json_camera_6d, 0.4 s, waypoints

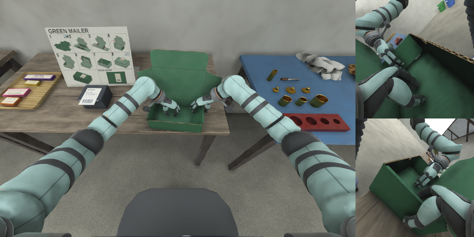R 110 -34 652, -4 55 83, -99 -13 3, 39, tips 13 17 105, 18 67 105, 3 70 105. L -33 -22 670, 0 56 83, -100 0 0, 22, tips 13 -22 105, 18 -57 105, 4 -56 105. Base. Head 0 48. Camera 1340, 0 -56 -83
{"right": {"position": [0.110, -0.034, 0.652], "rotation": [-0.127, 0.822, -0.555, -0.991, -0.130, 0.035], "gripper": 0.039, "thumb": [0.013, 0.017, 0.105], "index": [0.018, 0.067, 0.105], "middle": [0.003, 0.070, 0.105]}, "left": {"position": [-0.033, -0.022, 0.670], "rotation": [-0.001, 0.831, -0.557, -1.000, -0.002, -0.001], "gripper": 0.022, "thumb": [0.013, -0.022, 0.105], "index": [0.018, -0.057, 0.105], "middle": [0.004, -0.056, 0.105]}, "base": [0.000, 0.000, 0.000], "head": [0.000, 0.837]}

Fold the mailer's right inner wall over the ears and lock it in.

{"right": {"position": [0.110, -0.027, 0.665], "rotation": [-0.127, 0.826, -0.549, -0.992, -0.105, 0.072], "gripper": 0.015, "thumb": [0.014, 0.025, 0.103], "index": [0.018, 0.057, 0.104], "middle": [0.004, 0.062, 0.104]}, "left": {"position": [-0.033, -0.018, 0.675], "rotation": [-0.002, 0.830, -0.558, -1.000, -0.001, 0.003], "gripper": 0.020, "thumb": [0.012, -0.024, 0.104], "index": [0.018, -0.056, 0.105], "middle": [0.004, -0.056, 0.105]}, "base": [0.000, 0.000, 0.000], "head": [0.000, 0.837]}
